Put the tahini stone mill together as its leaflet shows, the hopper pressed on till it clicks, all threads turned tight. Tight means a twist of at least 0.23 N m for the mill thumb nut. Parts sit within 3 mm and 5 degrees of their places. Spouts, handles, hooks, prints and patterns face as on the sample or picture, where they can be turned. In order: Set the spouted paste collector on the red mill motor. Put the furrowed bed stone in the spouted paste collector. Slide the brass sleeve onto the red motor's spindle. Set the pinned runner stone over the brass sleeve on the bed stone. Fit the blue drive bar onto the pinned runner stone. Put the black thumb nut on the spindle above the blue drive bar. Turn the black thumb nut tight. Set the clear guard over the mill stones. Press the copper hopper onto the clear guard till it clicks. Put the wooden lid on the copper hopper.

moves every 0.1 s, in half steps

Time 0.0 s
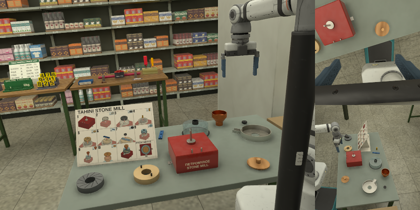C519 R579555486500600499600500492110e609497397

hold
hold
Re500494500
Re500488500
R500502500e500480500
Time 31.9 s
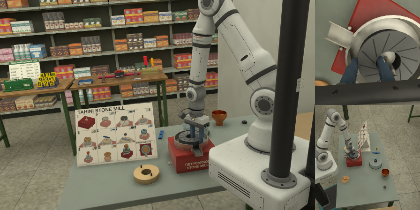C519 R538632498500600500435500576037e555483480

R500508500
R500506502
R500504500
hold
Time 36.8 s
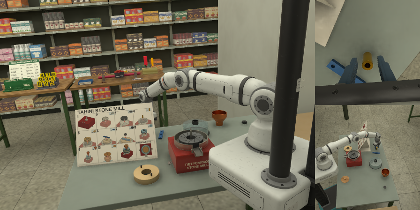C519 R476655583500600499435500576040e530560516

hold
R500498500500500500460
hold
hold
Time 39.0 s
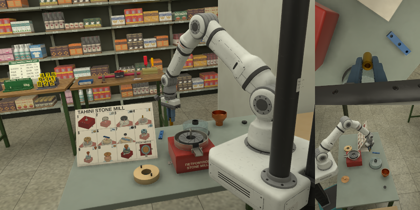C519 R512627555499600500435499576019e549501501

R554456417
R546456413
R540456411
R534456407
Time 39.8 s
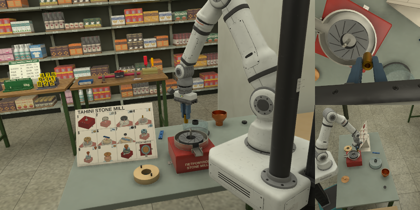C519 R528609518499600500435500576019e564476473

R520480418
R513504448
R504522478
R500522496
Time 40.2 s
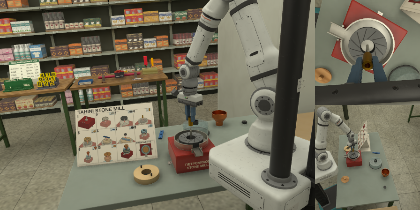C519 R532609506499600499435500576019e567473467

hold
hold
hold
R500500502
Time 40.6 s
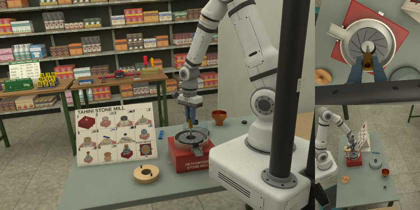C519 R532610506499600499435500576019e566473467

R500504502
R500508500
R498512500
R498512500
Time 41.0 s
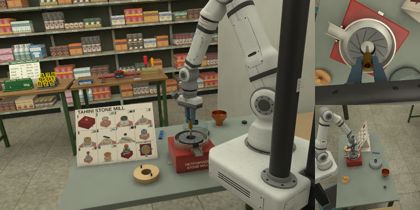C519 R531612506499600499435500576019e565474469

R500512500
R500510500
R500510500
R500510498
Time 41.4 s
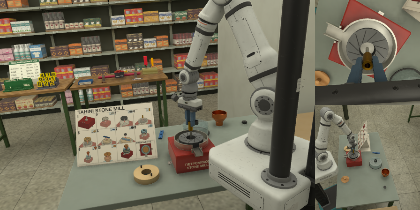C519 R531614506499600499435500576019e563475470

R502512498
R500512500
R500510502
R500510500
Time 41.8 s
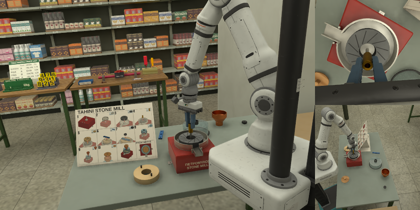C519 R531617506499600499435500576019e562476472

R500510500
R500512500
R500512500
R500510500
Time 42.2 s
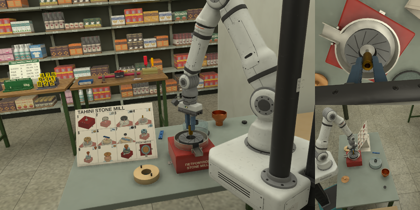C519 R531619506499600499435500576019e560478474

R500510500
R500510500
R500512500
R500510500
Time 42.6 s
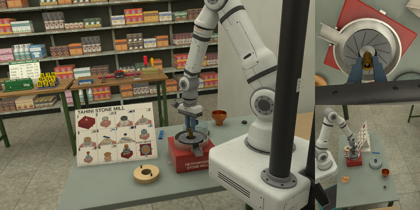C519 R531622506499600499435500576019e559479476

R500510500
R500510500
R500512500
R500512500
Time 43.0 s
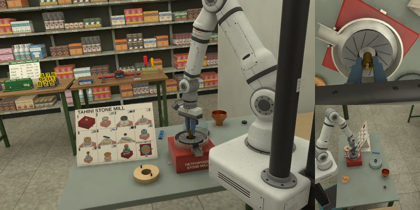C519 R531624506499600499435500576019e557480477

R500510500
R500510500
R500510500
R500512500
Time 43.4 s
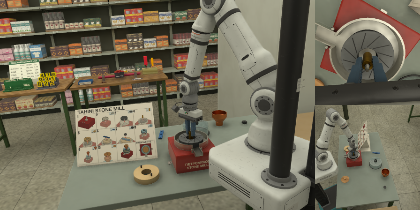C519 R531627506499600499435500576019e556482479

R500510500
R500506500
hold
hold
R500502500500500500515
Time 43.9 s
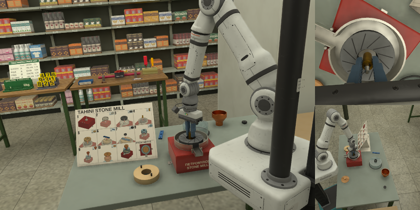C519 R531628506499600499435500576019e555482480

R500496500
R500478500
R502458500500500500540
R502440500500500500540
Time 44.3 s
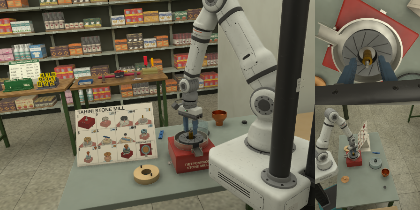C519 R531622506499600499435500576047e558480477

R496438498500500500540
R470458485500500500540
R443486471500502500540
R421516460500502500536
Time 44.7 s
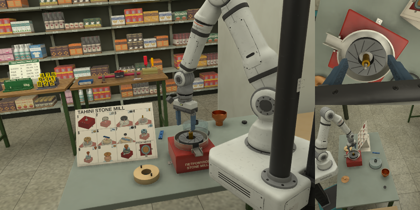C519 R523615502499600499436500577083e560476470

R411536456500504500500
R409546454
R407548452500504500500
R409548452
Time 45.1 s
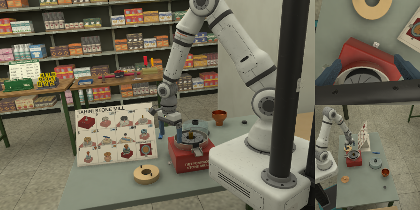C519 R505624492500600500438500578106e545483469

R409550452500504500500
R409550454
R411552454500504502500
R417550458500504502500
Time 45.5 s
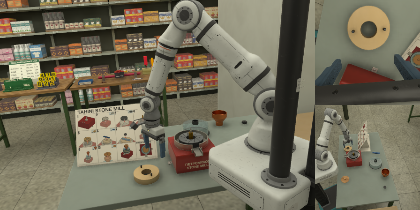C519 R488634484500600500440500580106e529493466

R427550463
R450546475498502500500
R474540487
R490522496
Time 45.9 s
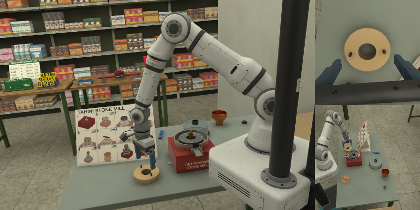C519 R477644478501600499441501581106e519502464

hold
R500500500
hold
hold
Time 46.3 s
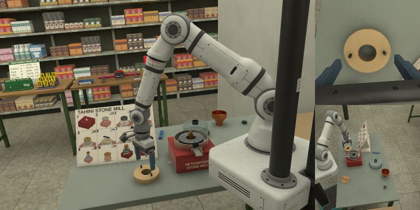C519 R477645478500600499441501581106e518503464

hold
R500520500
R500538500
R500546500
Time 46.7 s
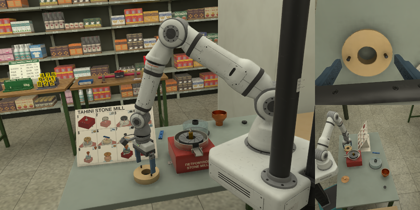C519 R477650478500600499441501581106e516506464

R500536500
R502520500
hold
hold
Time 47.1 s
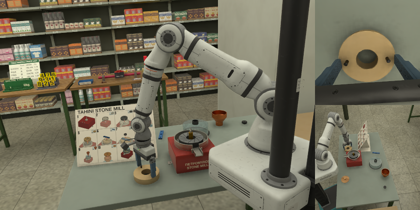C519 R477654478500600499441501581106e513510465

R500500500502500500460
R500500500500500500460
R500500498500500500460
hold
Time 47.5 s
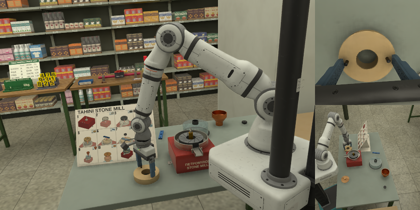C519 R477654478500600500441500581092e513510465

R500500500500500500460
R500500500500500500490
R500500500500500500490
R500500500500500500490
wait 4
R500482500
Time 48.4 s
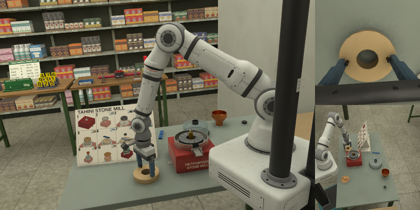C519 R477654478500600500441500581090e513510465

R500460502500498500500
R500430502500492502500
R504406500500484502500
R506390502500474500500
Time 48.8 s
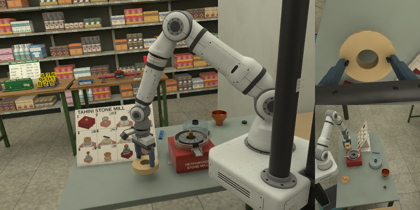C519 R477639478500600500435500576090e520501463

R512388504500466500500
R526394513500462500500
R544402523500460500500
R563416531500462500500
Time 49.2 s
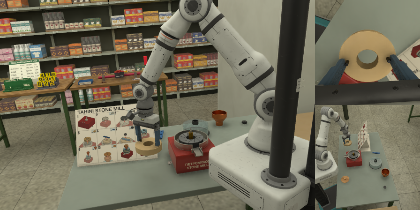C519 R484618482500600499416500555090e535486460

R577430538500462500500
R585442542502462500500
R587450546502462500500
R591456546500462500500
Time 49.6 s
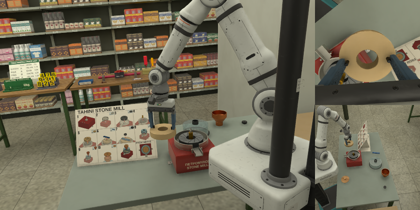C519 R501606490500600500404500529090e551477460

R595460548500460500500
R597466548500460500500
R595470548500462498500
R595482548502464498500
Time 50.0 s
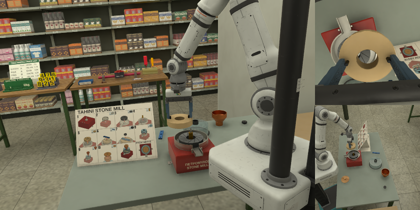C519 R521600501500600499400500501090e565471460

R589498546502466500500
R561532531500476500500
R528560517500486500500
R504572506500494498500
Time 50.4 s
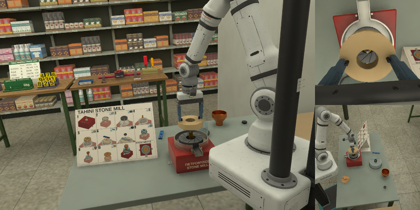C519 R531608506500600499401499486090e568472465

R500564500
R502552498
R500542500
R498522500
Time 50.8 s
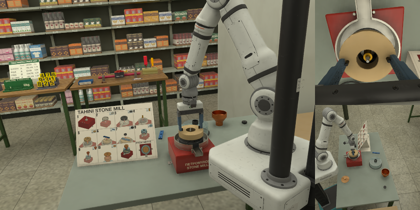C519 R531620506500600499401500486090e560477474

R500504500
hold
hold
R500498500
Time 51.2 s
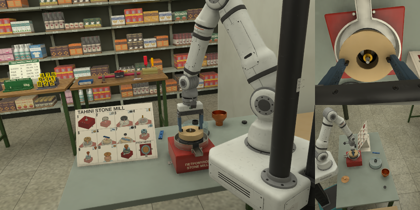C519 R531620506500600499401500486090e560478474

R500502498
R500504498
R500508498
R500508500
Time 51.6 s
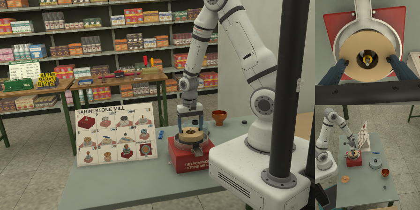C519 R531622506500600499401500486090e559479476

R502506500
hold
hold
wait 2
R500502500500500500512
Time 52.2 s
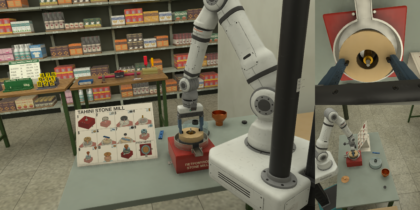C519 R532622506500600499401500486090e558479476

R500496502
R500478502
R502456502500500500460
R502432502500500500460
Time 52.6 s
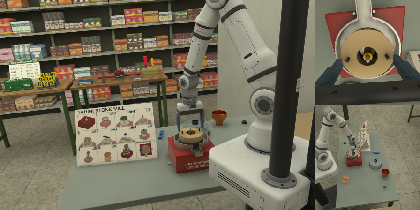C519 R532618506500600499401500486102e561477473

R500426514500502500460
R497456552500506500460
R494498590500508500500
R494530608500508500500
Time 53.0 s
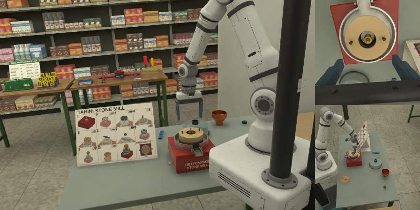C519 R531609516500600499401500489093e565475473

R492544608500508500460
R490548602500508500460
R484552602502510500468
R474554600502510500500
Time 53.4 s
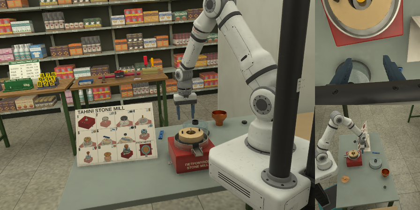C519 R528619538500600499400500495057e559486490

R466554595502508500500
R454552589502508500500
R446554585502510500500
R436552579502510500500
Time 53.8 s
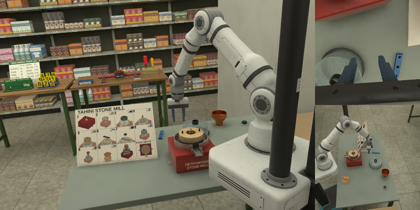C519 R519630557500600499400500502043e552502504

R429552575502510500500
R423552571502508500500
R423552567500508502500
R427552561500508502500
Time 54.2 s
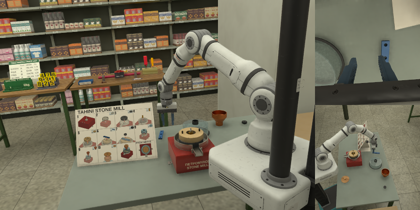C519 R504641572500600499400500508043e543522513

R435552553502506502500
R455548535502504500500
R476540518
R492522506
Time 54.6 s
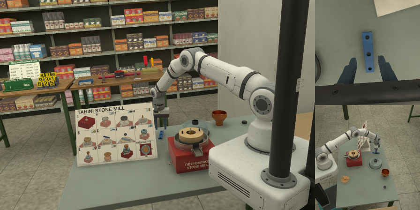C519 R494651580500600499401501512043e538539517

R498508500
hold
hold
R498516500
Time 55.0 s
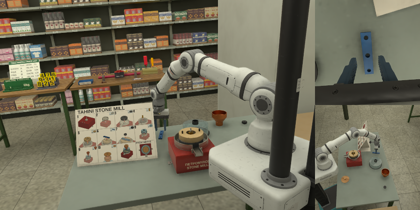C519 R494653580500600499401500512043e537540517

R498534500
R500542500
R500534500
R500518500
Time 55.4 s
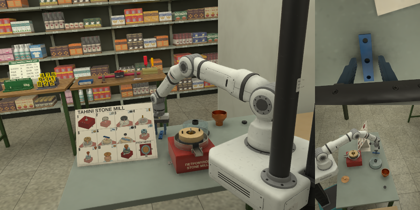C519 R494660580500600499401500512043e537545519

hold
hold
R500498498500500500460
R500500500500500500460
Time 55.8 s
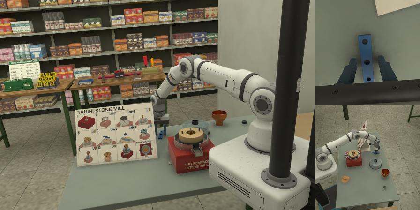C519 R494661580500600499401500512043e537546519

R500500500500500500460
R502500500500500500466
hold
hold
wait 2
